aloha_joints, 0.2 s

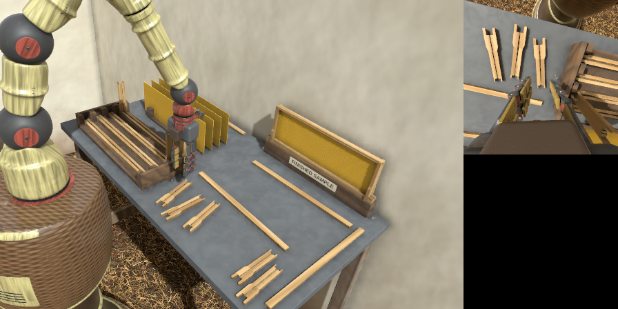R joints 52 12 22 119 1 28 149, 300 -340 105, 0 1 -100, 38 93 1, 43. Torso joints 268. Base. Camera -699 -638 895, 81 11 -58, 19 -98 8
[0.906, 0.209, 0.376, 2.077, 0.018, 0.486, 2.608, 0.33, 0.268, 0.000, 0.000, 0.000]

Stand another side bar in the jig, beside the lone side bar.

[0.900, 0.233, 0.398, 2.073, 0.000, 0.437, 2.632, 0.33, 0.268, 0.000, 0.000, -0.001]
